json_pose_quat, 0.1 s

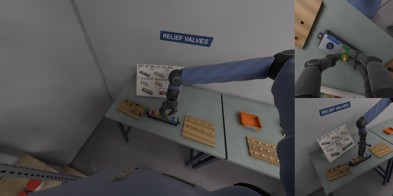R 601 -97 76, 1 0 -100, -27 96 0, 19, tips 0 -22 177, 15 20 178, -15 20 178. Base. Camera 134 3 821, 63 8 -77, 12 -99 0
{"arm": {"position": [0.601, -0.097, 0.076], "rotation": [0.005, -0.136, 0.991, 0.000], "gripper": 0.019, "thumb": [0.000, -0.022, 0.177], "index": [0.015, 0.020, 0.178], "middle": [-0.015, 0.020, 0.178]}, "base": [0.000, 0.000, 0.000]}

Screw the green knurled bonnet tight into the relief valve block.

{"arm": {"position": [0.601, -0.096, 0.078], "rotation": [0.005, -0.137, 0.991, 0.000], "gripper": 0.005, "thumb": [0.000, -0.013, 0.173], "index": [0.015, 0.014, 0.176], "middle": [-0.015, 0.015, 0.176]}}
